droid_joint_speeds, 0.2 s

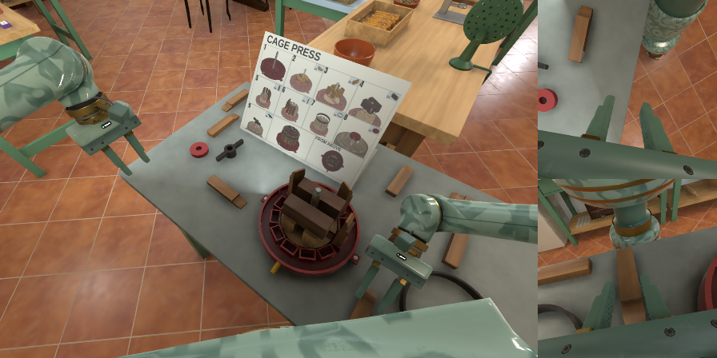R joints 43 66 -87 106 -83 81 -142, 180 -229 42, -61 61 -50, 71 70 0, 35. L joints 75 42 -71 82 129 -116 121, 497 237 172, -19 -19 -96, -69 72 -1, 35. Torso joints 385. Base. Camera 122 -10 591, 57 -8 -82, -13 -99 0

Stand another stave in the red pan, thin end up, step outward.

[-0.04, -0.06, -0.01, -0.08, 0.00, -0.03, -0.04, 0.51, 0.00, 0.00, 0.00, 0.00, 0.00, 0.00, 0.00, 0.68, 0.000, 0.000, 0.000, 0.00]
